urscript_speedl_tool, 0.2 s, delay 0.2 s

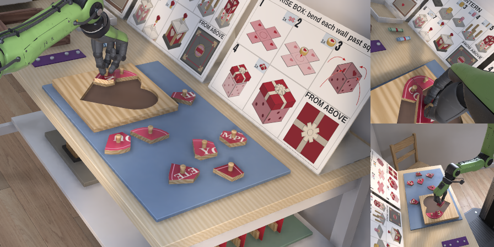R -129 706 1319, -3 100 0, 57 1 82, 4, tips 15 37 125, 24 56 126, 6 56 125, -10 40 61. Base. Camera 795, 5 54 84, 100 -9 0

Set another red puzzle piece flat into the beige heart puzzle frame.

speedl(in_tool([0.012, 0.001, 0.062, 0.01, 0.02, -0.02]), a=5)
rq_move(255)
set_thumb([0.000, 0.000, 0.000])
set_index([0.000, 0.000, 0.000])
set_middle([0.000, 0.000, 0.000])
set_ring([0.000, 0.000, 0.000])
set_base([0.000, 0.000, 0.00])
